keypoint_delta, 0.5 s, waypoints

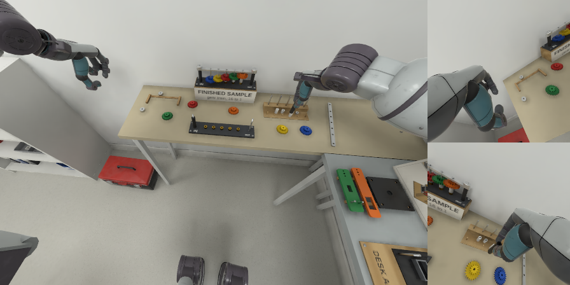R 332 443 479, 2 100 4, 26 -5 97, 1, tips 21 42 153, 24 73 155, 9 55 80. L -408 371 502, -1 100 1, -10 1 -100, 18, tips 24 -31 133, 26 -85 136, 9 -54 93. Base. Camera 577, 0 84 54, 100 0 0

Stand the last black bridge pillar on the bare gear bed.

R388479466500500503494501495t502507498i501494498m500500500 L500500500500500495501500504t500499499i500500500m499500500 B500500500
